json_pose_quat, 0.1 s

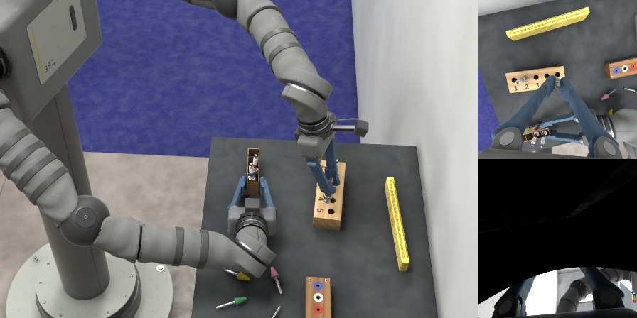R 556 20 28, -38 88 -29, -92 -39 0, 26. L 733 20 124, 28 0 -96, 0 -100 1, 8. Camera 999 -1017 1393, -28 60 -75, 91 42 0
{"right": {"position": [0.556, 0.020, 0.028], "rotation": [0.329, -0.669, 0.443, 0.499], "gripper": 0.026}, "left": {"position": [0.733, 0.020, 0.124], "rotation": [0.003, 0.990, 0.002, 0.142], "gripper": 0.008}}

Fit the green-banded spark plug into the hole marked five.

{"right": {"rotation": [0.329, -0.669, 0.444, 0.497], "gripper": 0.022}, "left": {"position": [0.744, 0.017, 0.110], "rotation": [0.000, 0.989, 0.001, 0.150], "gripper": 0.000}}
